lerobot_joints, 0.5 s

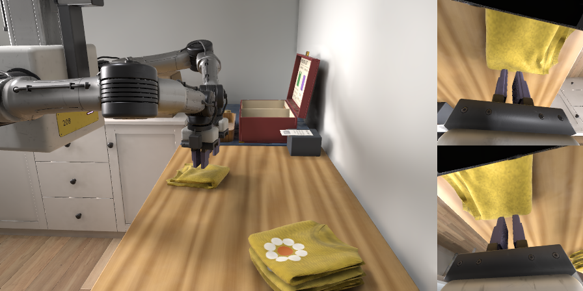R joints 97 17 -105 104 94 -76 3, 457 -2 80, 0 0 -100, 99 -13 -1, 13. L joints 103 31 -113 111 95 -71 -21, 468 111 80, 0 0 -100, -99 13 0, 13. Torso joints 336. Base. Camera 681 -900 427, -18 94 -31, 98 18 -1
{"right_j1.pos": 97.0, "right_j2.pos": 17.0, "right_j3.pos": -105.1, "right_j4.pos": 104.4, "right_j5.pos": 93.7, "right_j6.pos": -75.7, "right_j7.pos": 3.4, "right_grip.pos": 14, "left_j1.pos": 103.1, "left_j2.pos": 31.3, "left_j3.pos": -113.4, "left_j4.pos": 111.4, "left_j5.pos": 94.9, "left_j6.pos": -70.9, "left_j7.pos": -20.7, "left_grip.pos": 14, "t1.pos": 336.0, "forward.pos": 0.0, "left.pos": 0.0, "turn_left.pos": 0.0}

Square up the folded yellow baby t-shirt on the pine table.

{"right_j1.pos": 96.8, "right_j2.pos": 17.0, "right_j3.pos": -104.9, "right_j4.pos": 102.8, "right_j5.pos": 93.8, "right_j6.pos": -75.9, "right_j7.pos": 1.8, "right_grip.pos": 14, "left_j1.pos": 102.7, "left_j2.pos": 30.7, "left_j3.pos": -113.1, "left_j4.pos": 109.6, "left_j5.pos": 95.2, "left_j6.pos": -71.1, "left_j7.pos": -21.9, "left_grip.pos": 14, "t1.pos": 336.0, "forward.pos": 0.0, "left.pos": 0.0, "turn_left.pos": 0.0}
